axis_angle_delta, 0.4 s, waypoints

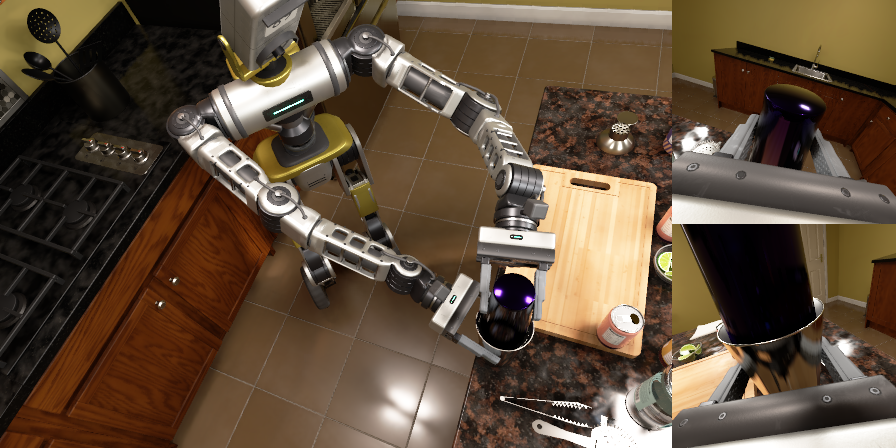R 723 163 116, 84 51 -17, 52 -85 0, 82. L 725 156 264, 79 -58 -19, -59 -81 0, 64. Camera 914 -52 952, -56 4 -83, 37 90 -21

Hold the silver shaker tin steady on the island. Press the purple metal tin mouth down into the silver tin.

right position: 0.0 0.0 0.1; rotation: 0.45 -0.89 -0.04 0.1; gripper: 7.1
left position: 0.1 0.0 -1.1; rotation: 0.75 0.66 0.01 0.6; gripper: 5.4
